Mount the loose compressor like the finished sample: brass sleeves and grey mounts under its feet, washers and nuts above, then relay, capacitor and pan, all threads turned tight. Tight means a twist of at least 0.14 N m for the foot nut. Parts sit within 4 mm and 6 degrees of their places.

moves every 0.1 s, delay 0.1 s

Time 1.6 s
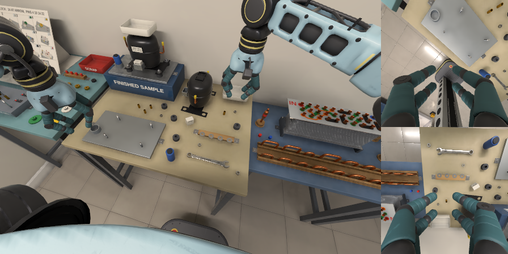C553 R537581350499600500403500523027t519479631i519522631m481522631r481478631e582536290 L420585323500600500591500542029t519522631i519477631m481477631r481523631e375556266

Rt500504498i500493498m500493498r500507498 Lt500492497i500513496m500513496r500487496
R502499498t500497501i500502501m500502501r500498501 L501498498t500501501i500499501m500499501r500501501
R502499497 Lt500495499i500509498m500509498r500492498
Lt500504502i500495502m500495502r500505502
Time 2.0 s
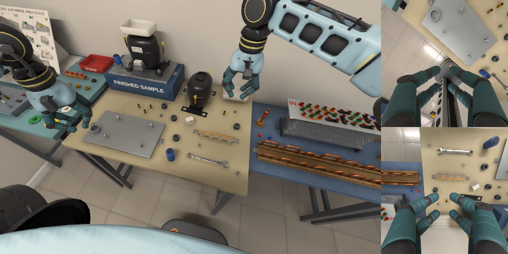C553 R537581350500600500403500523019t519482630i519517630m481517630r481483630e582536289 L420585323500600500591500542016t519516630i519484629m481484629r481515629e375556266

L501499498t500504501r500505502
hold
hold
hold
hold
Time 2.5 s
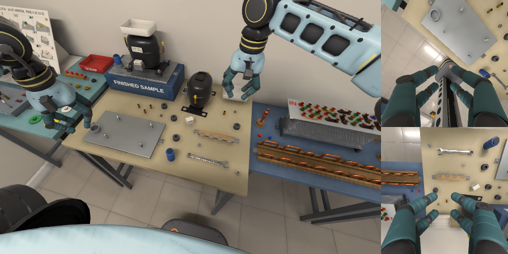C553 R537581350499600500403500523023t519480631i519519631m481519631r481481631e583536289 L420585323500600500591500542023t519520631i519481631m481481631r481520631e375556266

R500500499501501500500
R499501501503503501500
R498503503506505503500
R496504505510509505500
R493504506514512507500e516510495
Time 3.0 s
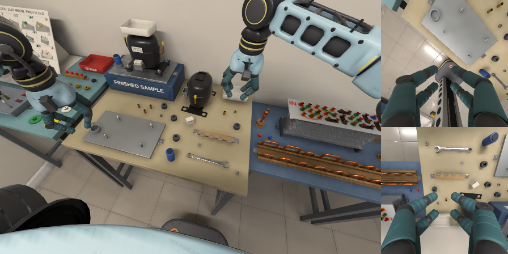C553 R536582351498600504404497527023t519480631i519519631m481519631r481481631e584536289 L420585323500600500591500542023t519520631i519480631m481480631r481520631e375556266

R489502507517515510500e520514493
R485499508520518515500e523515491
R481493507523520520500e527517488
R479486506526522527500
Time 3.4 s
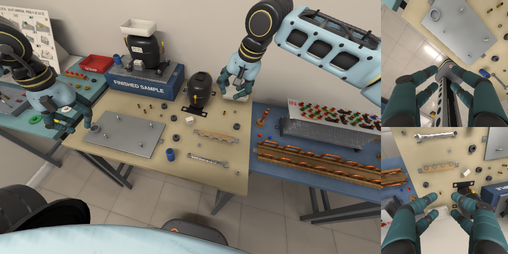C553 R532582354489597523411481541023t519480631i519520631m481519631r481481631e589540287 L420585323500600500591500542023t519520631i519480631m481480631r481520631e375556266

R483477508530520533500
R494471513532515535500e543516469
R510469517533508534500e544511463
R524469518534502530500e544504457
